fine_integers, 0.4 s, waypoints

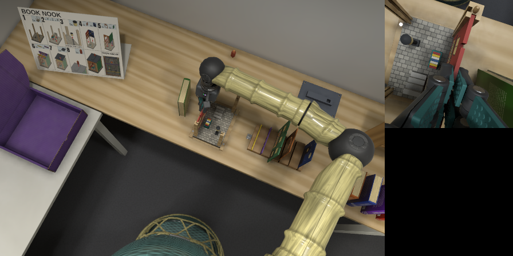R 693 48 184, -17 2 -98, 14 99 0, 3. Base. Camera 251 -23 1332, 28 8 -96, 27 -96 0
69326,4845,18396,-2080,-29579,-187,325,0,0,0

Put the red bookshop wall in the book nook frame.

69263,4835,18358,-2243,-29666,-224,1868,-7,1,3
